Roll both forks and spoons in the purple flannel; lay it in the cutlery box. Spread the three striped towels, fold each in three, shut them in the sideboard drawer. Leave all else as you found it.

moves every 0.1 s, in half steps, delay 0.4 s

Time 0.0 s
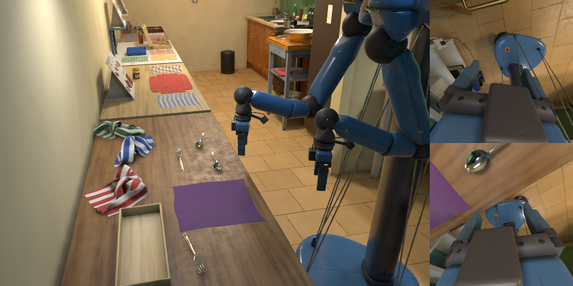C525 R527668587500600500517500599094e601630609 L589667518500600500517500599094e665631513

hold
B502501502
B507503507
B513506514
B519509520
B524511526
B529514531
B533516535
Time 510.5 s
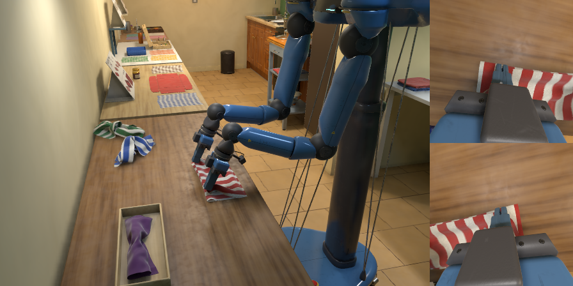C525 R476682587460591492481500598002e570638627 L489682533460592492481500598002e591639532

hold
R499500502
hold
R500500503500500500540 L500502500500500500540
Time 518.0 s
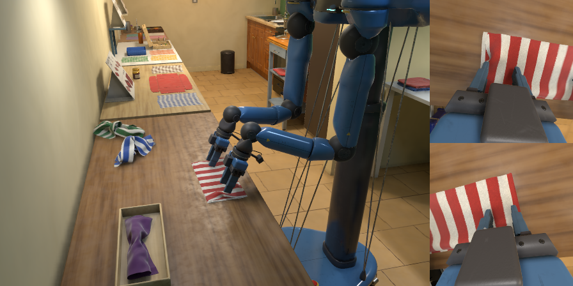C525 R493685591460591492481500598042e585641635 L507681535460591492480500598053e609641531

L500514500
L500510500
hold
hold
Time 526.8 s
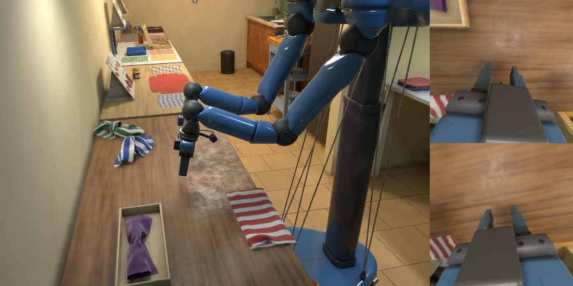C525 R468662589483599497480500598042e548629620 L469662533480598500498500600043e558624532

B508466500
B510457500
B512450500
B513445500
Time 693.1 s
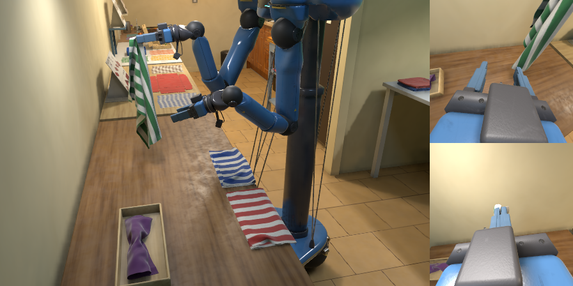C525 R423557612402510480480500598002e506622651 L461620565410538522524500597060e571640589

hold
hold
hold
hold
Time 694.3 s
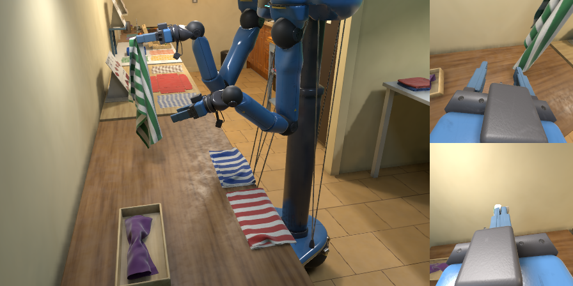C525 R423557612402510480480500598002e506622651 L461620565410538522524500597060e571640589

hold
hold
hold
hold
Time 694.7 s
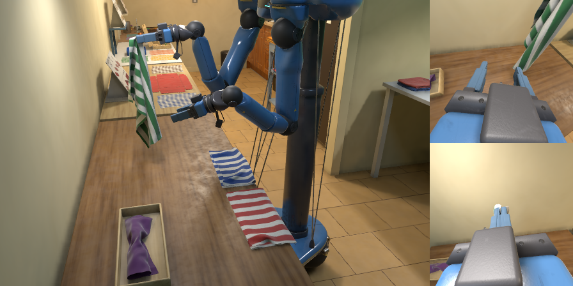C525 R423557612402510480480500598002e506622651 L461620565410538522524500597060e571640589

hold
hold
hold
hold
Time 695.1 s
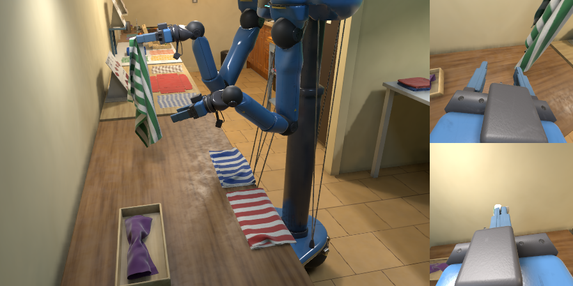C525 R423557612402510480480500598002e506622651 L461620565410538522524500597060e571640589

hold
hold
hold
hold
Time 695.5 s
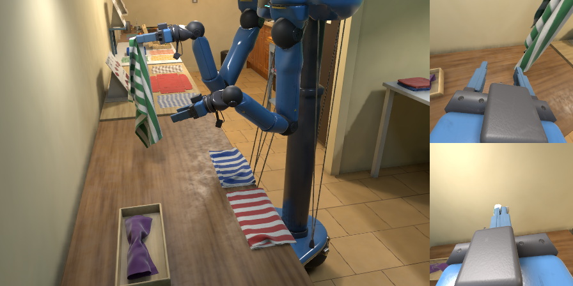C525 R423557612402510480480500598002e506622651 L461620565410538522524500597060e571640589

hold
hold
hold
hold
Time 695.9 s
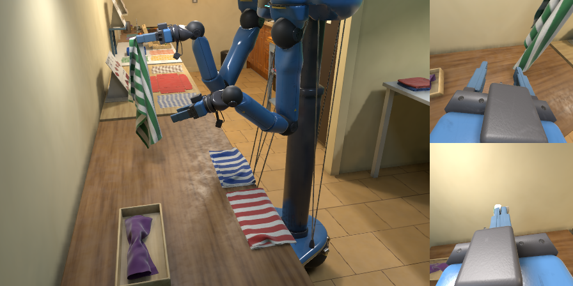C525 R423557612402510480480500598002e506622651 L461620565410538522524500597060e571640589

hold
hold
hold
hold
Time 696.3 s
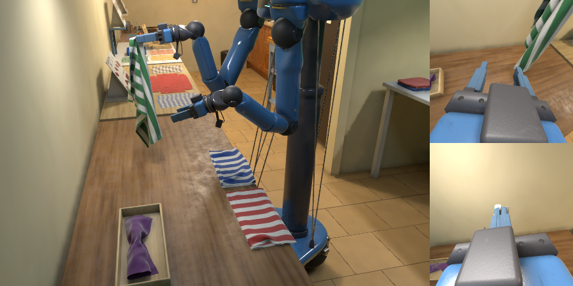C525 R423557612402510480480500598002e506622651 L461620565410538522524500597060e571640589

hold
hold
hold
hold
hold
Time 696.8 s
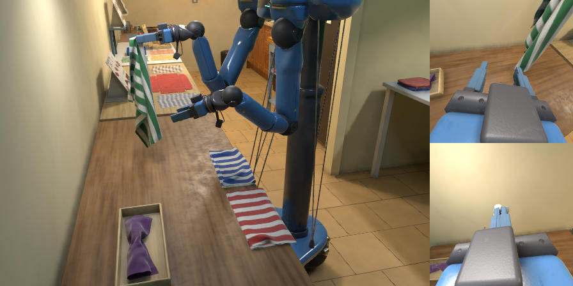C525 R423557612402510480480500598002e506622651 L461620565410538522524500597060e571640589

hold
L497500500500500500510
L493500500500504500500
L485502496499510502500
L473502492499520502500
L462502491502528501500
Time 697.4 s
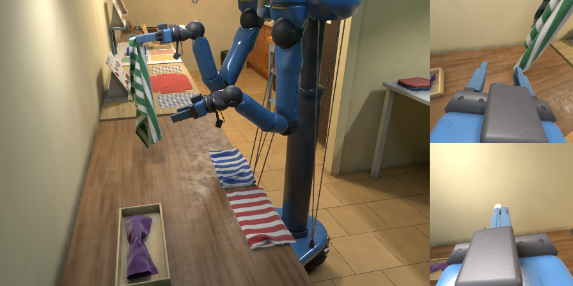C525 R423557612402510480480500598002e506622651 L461620565410538522524500597060e571640589

L452502491502532501500
L449502494502534501500
L451498498502536501500
L454496505500538503500
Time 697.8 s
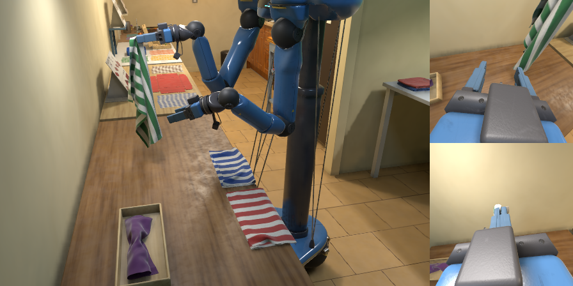C525 R423557612402510480480500598002e506622651 L458621565412537530532501595070e566641586

L451494518499536502500
L448492529500536500500
L452490537502534501500
L458490539502530501500
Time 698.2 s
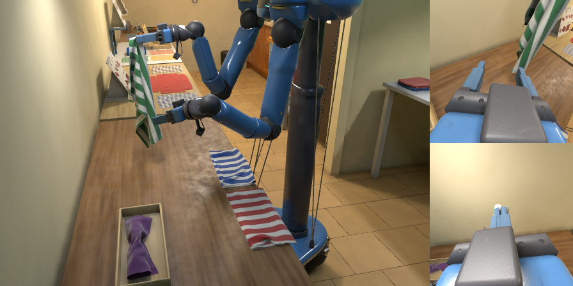C525 R423557612402510480480500598002e506622651 L447621564423535552556500583070e549639574

L470492530500522500500
L483494520500512500500
L493496510500504500500
hold
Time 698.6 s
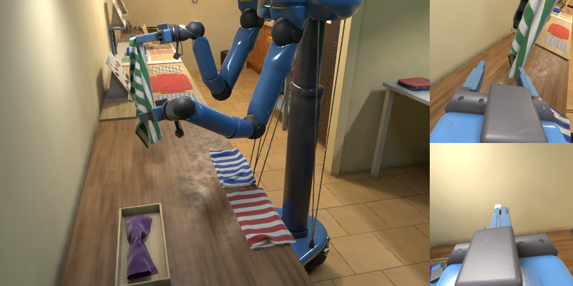C525 R423557612402510480480500598002e506622651 L436620569440534572577500564070e533632565

L501500498500500500500
hold
hold
hold
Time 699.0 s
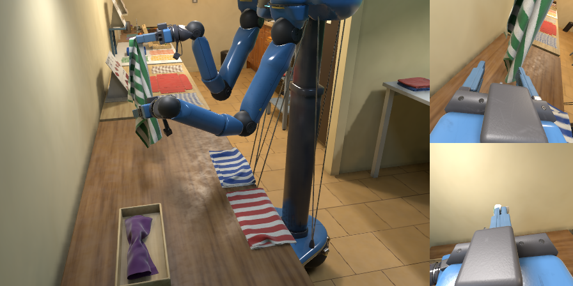C525 R423557612402510480480500598002e506622651 L431618574448534579584500555070e526629564

hold
hold
hold
hold
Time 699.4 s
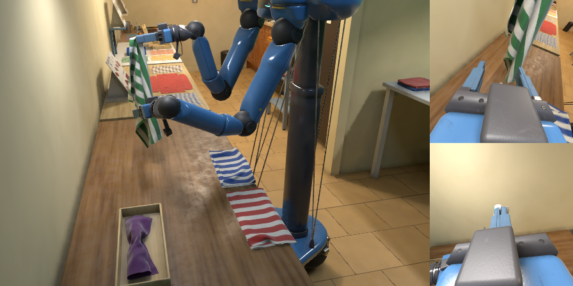C525 R423557612402510480480500598002e506622651 L431619574449534579584500555070e526629564

L500498500500500500462
L496496505
L493494510502500501500
L487490518505500504500
L480486527506500505500
L478484533506500505500
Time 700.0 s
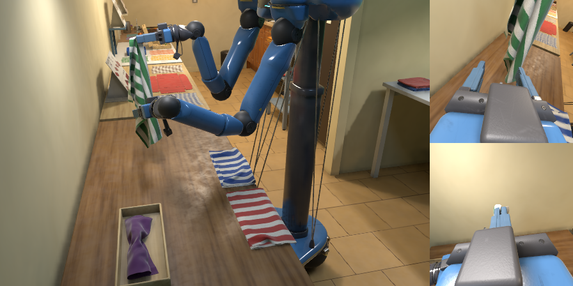C525 R423557612402510480480500598002e506622651 L431619574448534579584500555070e526629564

L476486535506500505500
L475490536506500505500
L475494536506500505500
L475498536
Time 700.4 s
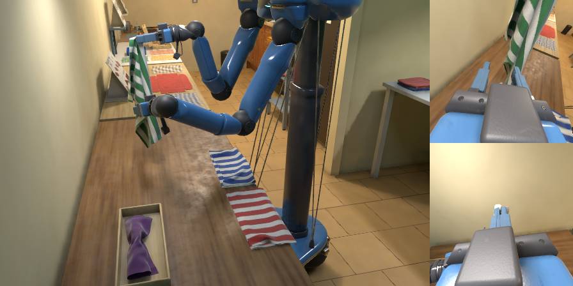C525 R423557612402510480480500598002e506622651 L428617578448531580584500555043e525628565

L475500536
L476502535
L482504531
L486504522
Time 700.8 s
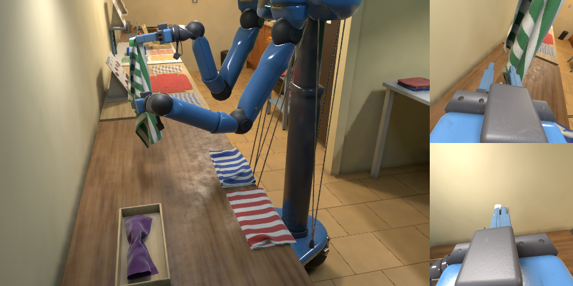C525 R423557612402510480480500598002e506622651 L422614586447525581584500554032e522628567

L492502514
L496500505
hold
hold
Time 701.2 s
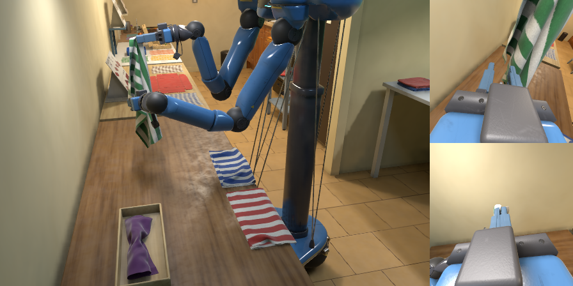C525 R423557612402510480480500598002e506622651 L417615594447524581584500554032e520627571

L499500504
L496500509
L492500514
L487500520
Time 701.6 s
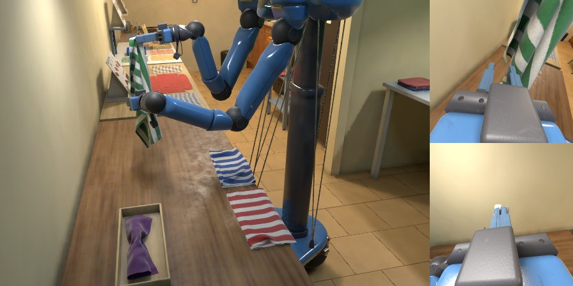C525 R423557612402510480480500598002e506622651 L416615596447524581584500555032e519627571

L485502524
L485504524
L485504524
L485502524
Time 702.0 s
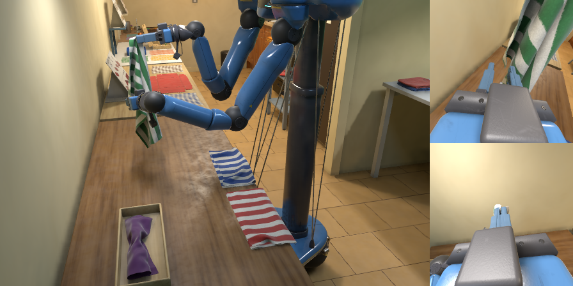C525 R423557612402510480480500598002e506622651 L414616598447524581584500555032e519627571

L486502522
L487502520
L491500516
L494500511
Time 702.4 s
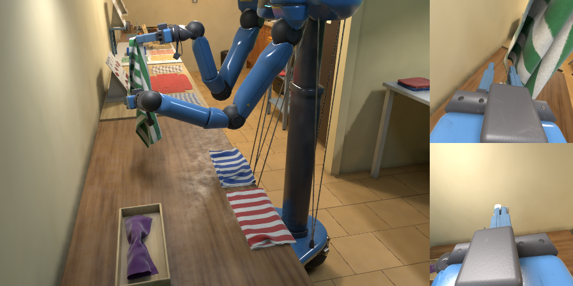C525 R423557612402510480480500598002e506622651 L410617604447524581584500555032e516625574

hold
hold
hold
hold
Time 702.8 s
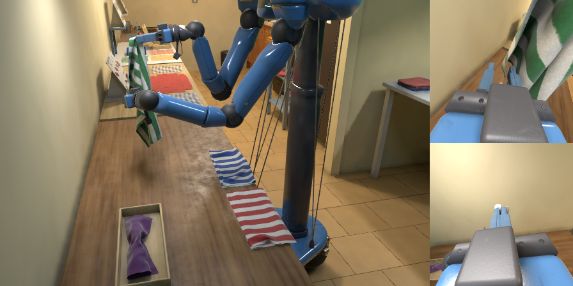C525 R423557612402510480480500598002e506622651 L408617607447524581584500555032e515625575

hold
hold
hold
hold
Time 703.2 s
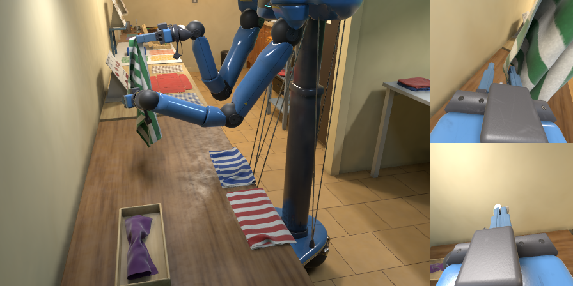C525 R423557612402510480480500598002e506622651 L408617608447524581584500555032e515625575

hold
L502498501500500500508
L500498503
L500498503
L500498503
L502498504
hold
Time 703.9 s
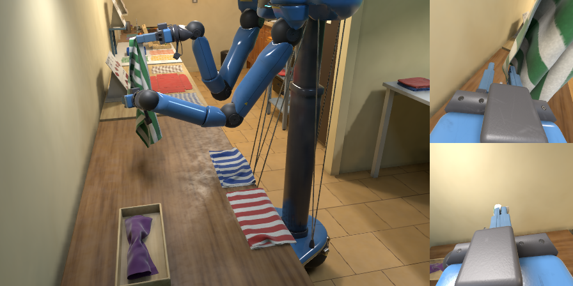C525 R423557612402510480480500598002e506622651 L408617608447524581584500555032e515625575

L502498501
hold
hold
hold
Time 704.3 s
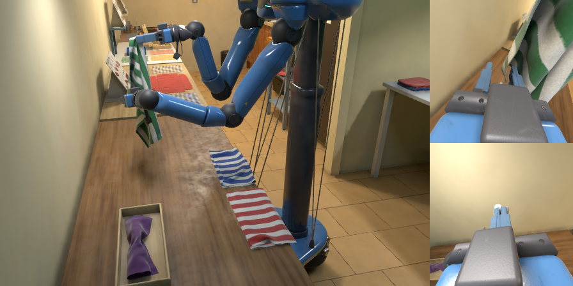C525 R423557612402510480480500598002e506622651 L408617609447524581584500555040e515625576

L500500500500500500460
L499500502
L498498503
L496498505
L496500505
L496500505
L499500504
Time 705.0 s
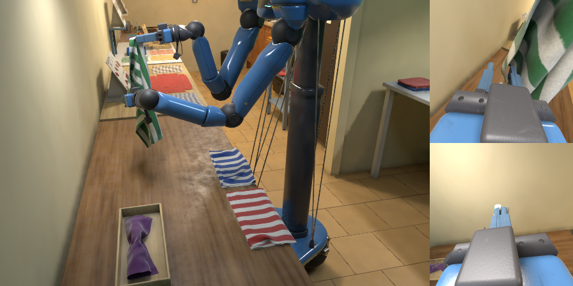C525 R423557612402510480480500598002e506622651 L408617609447524581584500555027e515625576

L499500504
hold
hold
hold
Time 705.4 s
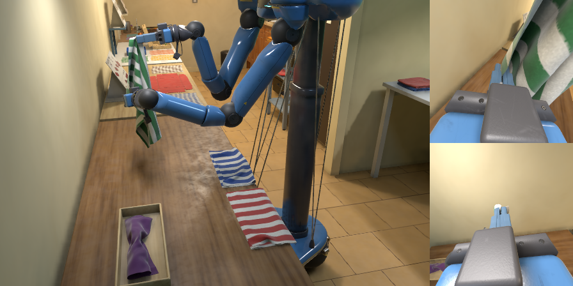C525 R423557612402510480480500598002e506622651 L407617610447524581584500555006e514624576

hold
hold
hold
hold
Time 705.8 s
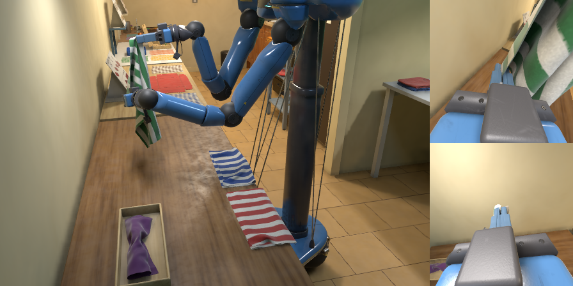C525 R423557612402510480480500598002e506622651 L407617610447524581584500555006e514624576

hold
hold
hold
hold
